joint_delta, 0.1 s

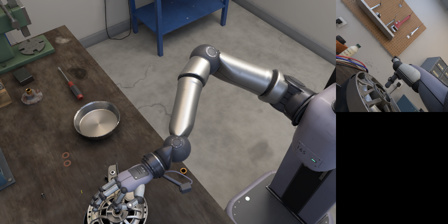R joints -55 135 -123 96 22 40 -80, 682 -144 1025, 73 7 -68, 68 -2 73, 0, tips 46 77 57, 17 36 98, 3 90 105, -11 90 102. Torso joints 628. Camera 736 167 1723, -35 -52 -77, -81 58 -2

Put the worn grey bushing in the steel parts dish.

R491494500502485499508500t500500500i500500500
